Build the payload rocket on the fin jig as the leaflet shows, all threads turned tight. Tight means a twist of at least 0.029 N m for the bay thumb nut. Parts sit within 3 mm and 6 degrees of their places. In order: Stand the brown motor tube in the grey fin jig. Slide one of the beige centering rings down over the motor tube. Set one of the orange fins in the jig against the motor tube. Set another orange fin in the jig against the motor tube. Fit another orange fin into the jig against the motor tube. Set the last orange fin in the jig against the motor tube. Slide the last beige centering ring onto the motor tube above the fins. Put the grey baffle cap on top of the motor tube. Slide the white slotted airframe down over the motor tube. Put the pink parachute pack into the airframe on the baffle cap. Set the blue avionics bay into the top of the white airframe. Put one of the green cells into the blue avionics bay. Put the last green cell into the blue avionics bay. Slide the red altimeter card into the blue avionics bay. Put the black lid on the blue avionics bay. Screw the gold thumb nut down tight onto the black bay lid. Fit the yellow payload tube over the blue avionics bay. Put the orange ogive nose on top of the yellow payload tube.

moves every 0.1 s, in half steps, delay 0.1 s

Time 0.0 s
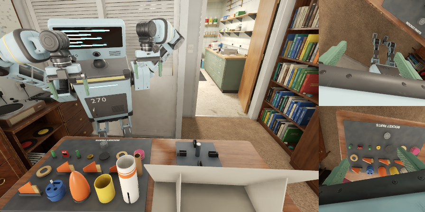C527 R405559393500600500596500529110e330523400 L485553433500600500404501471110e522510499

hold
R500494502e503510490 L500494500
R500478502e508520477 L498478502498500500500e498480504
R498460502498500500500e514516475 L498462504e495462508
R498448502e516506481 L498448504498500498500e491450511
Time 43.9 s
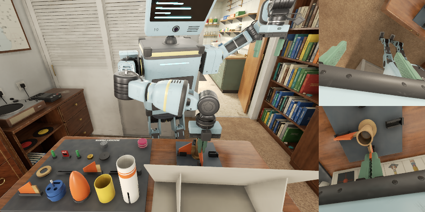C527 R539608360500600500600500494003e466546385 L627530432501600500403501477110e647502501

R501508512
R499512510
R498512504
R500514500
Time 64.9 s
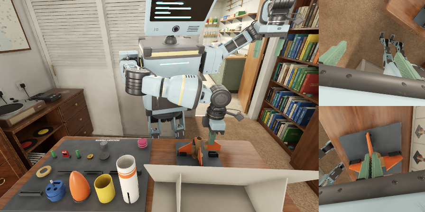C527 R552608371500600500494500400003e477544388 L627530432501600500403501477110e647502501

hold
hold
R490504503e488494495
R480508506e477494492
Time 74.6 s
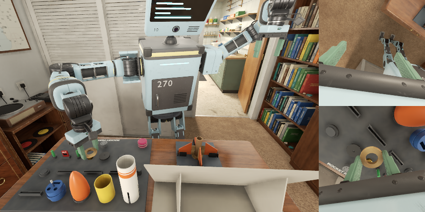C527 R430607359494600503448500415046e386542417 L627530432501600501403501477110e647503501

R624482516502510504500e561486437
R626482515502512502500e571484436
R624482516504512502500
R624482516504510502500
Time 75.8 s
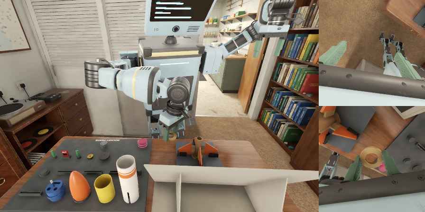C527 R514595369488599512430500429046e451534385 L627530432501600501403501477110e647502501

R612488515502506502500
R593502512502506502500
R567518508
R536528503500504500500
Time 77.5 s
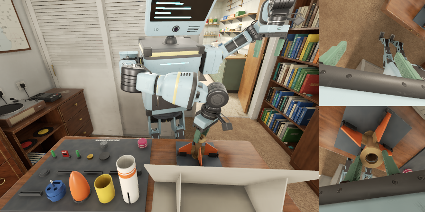C527 R539602372487598513425499434046e473540386 L627530432501600500403501477110e647502501

R496500502
hold
R500502500
R500504500496500496500
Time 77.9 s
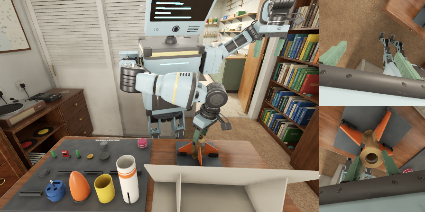C527 R539602373487598513425499434046e472540386 L627530432501600500403501477110e647502501

R500506500491500491500
R500504500485500485500e467486493
R502502500483500483500
R502502500487500487500
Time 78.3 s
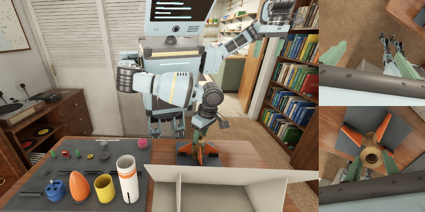C527 R539603373495600505425499434046e466538385 L627530432501600501403501477110e647503501

R502500498491500493500
R502502498496500496500
hold
hold
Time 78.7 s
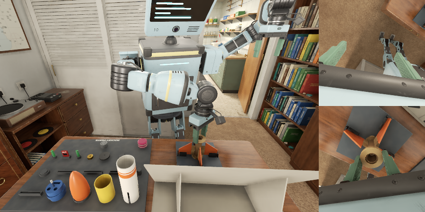C527 R539604372500600499425499434046e464537385 L627530432501600500403501477110e647503501

hold
R500512502
R500526502
R500536500
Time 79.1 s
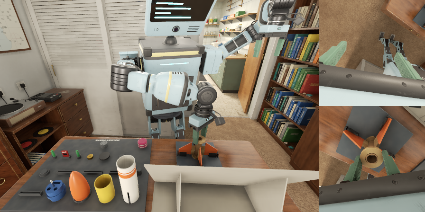C527 R539606373500600500425500434046e464539385 L627530432501600500403501477110e647503501

R500538498
R498532500
R498522500
hold
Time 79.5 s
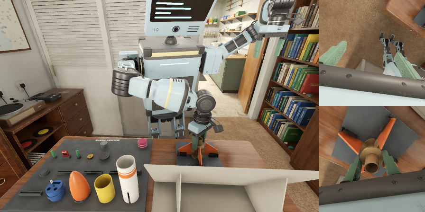C527 R539613373500600500425500434046e465542385 L627530432501600500403501477110e647503501

R500502500
hold
hold
R500502500500500500514
hold
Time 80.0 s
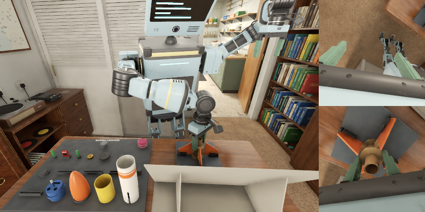C527 R539613373500600499425500434054e465542385 L627530432501600500403501477110e647503501

hold
hold
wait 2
R500484500
R500466500
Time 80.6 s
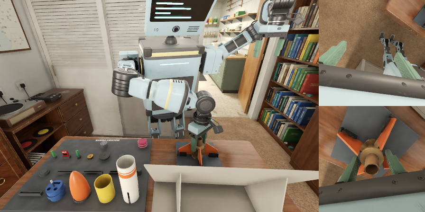C527 R539613373500600500425500434060e465542385 L627530432501600500403501477110e647503501

R498444500
R494434501500500500495
R476438504
R453454508
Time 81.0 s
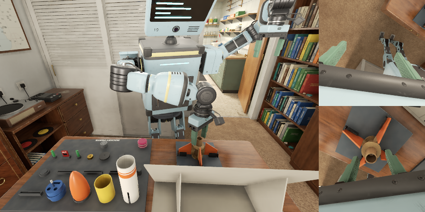C527 R538601373500600499425500434055e461535385 L627530432501600500403501477110e647503501

R423478513
R399498517
R387512520500502500500e390496509
R383516520e387498518
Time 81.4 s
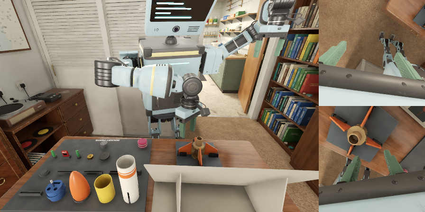C527 R520597376500600499425499434055e441533385 L627530432500600500403501477110e647503501

R381518520e386504526
R383518520502502502500
R383518520
R381518520
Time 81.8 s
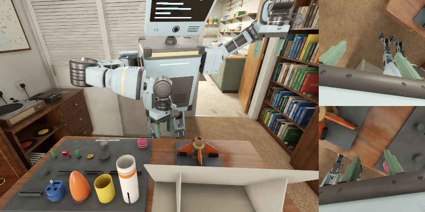C527 R495601380500600499424500435055e417535392 L627530432500600500403501477110e647503501

R381518522
R381518522e394514575
R381518520500502500500e403516584
R383518520e411520592
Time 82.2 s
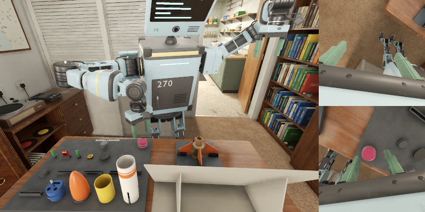C527 R469605384500600499424500435055e393538409 L627530432501600500403501477110e647503501

R383520520502502502500
R383518520
R383518520
R389520519
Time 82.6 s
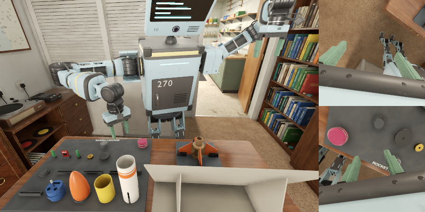C527 R444609389500600500423500436055e377544431 L627530432500600500403501477110e647503501

R411530516
R435540512500502502500
R464540505
R488534501
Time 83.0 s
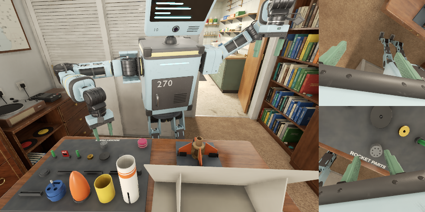C527 R428615392500600500423500437055e372547444 L627530433501600500403501477110e647503501

R500520498
R500506500
hold
hold
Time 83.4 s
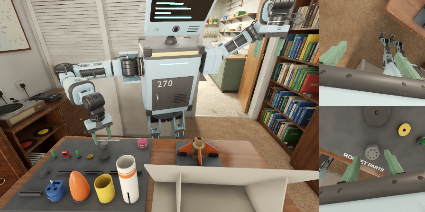C527 R426620392500600500423500437055e372547444 L627530432501600500403501477110e647503501

R500508498
R500520498
R500528498
R500530500498500500500
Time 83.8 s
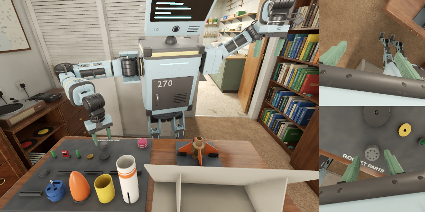C527 R426622392500600500422500437055e373548443 L627530432501600500403501477110e647503501

R500522500
R500514500
hold
R500502500
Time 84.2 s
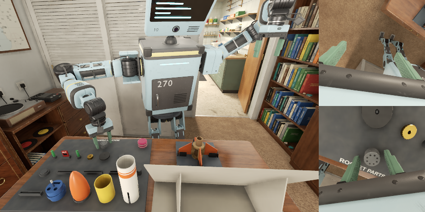C527 R426627392499600499423499437055e373548442 L627530432501600500403501477110e647503501

R500500500500500500474
hold
hold
hold
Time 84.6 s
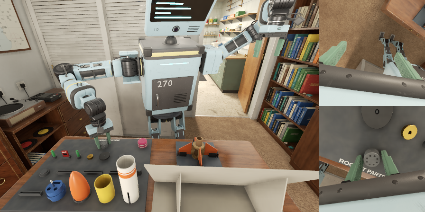C527 R426627392499600499423499437035e373548442 L627530432501600500403501477110e647503501

hold
R500500500500500500492
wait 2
R502484500
R508466499
R530450495502500502500
